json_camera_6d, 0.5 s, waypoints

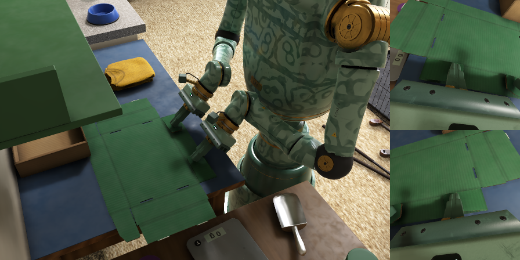R -65 -25 1280, -65 71 25, -42 -62 66, 0. L 3 78 1167, -65 72 23, -43 -61 67, 0. Base. Camera 879, -1 -73 -68
{"right": {"position": [-0.065, -0.025, 1.280], "rotation": [-0.631, -0.326, -0.704, -0.420, -0.619, 0.664], "gripper": 0.000}, "left": {"position": [0.003, 0.078, 1.167], "rotation": [-0.621, -0.336, -0.708, -0.432, -0.608, 0.667], "gripper": 0.000}, "base": [0.000, 0.000, 0.000]}

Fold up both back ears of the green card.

{"right": {"position": [-0.091, -0.110, 1.266], "rotation": [-0.640, -0.314, -0.701, -0.422, -0.619, 0.662], "gripper": 0.000}, "left": {"position": [0.025, 0.058, 1.081], "rotation": [-0.635, -0.326, -0.700, -0.425, -0.609, 0.669], "gripper": 0.000}, "base": [0.000, 0.000, 0.000]}
